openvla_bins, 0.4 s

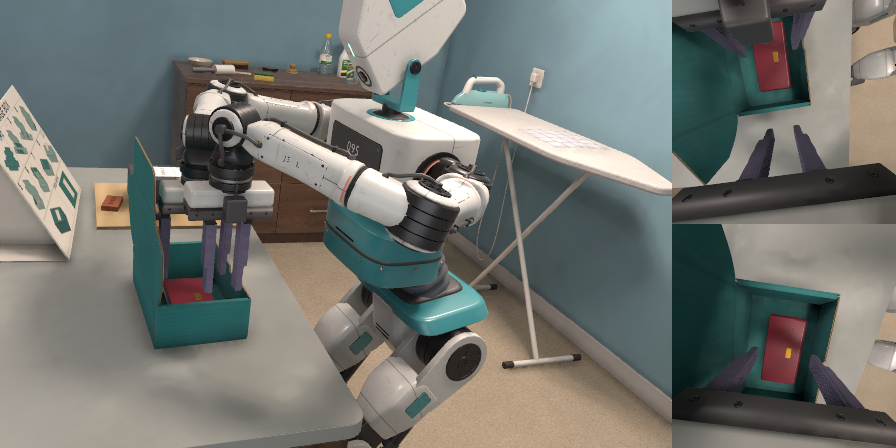R -264 82 1187, -14 92 36, 91 -3 42, 94. L -183 94 1031, -14 92 37, 91 -3 42, 36. Base. Camera 625, 14 -92 -37

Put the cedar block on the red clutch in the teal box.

115 83 177 133 90 113 188 128 128 128 128 128 128 72 128 128 128
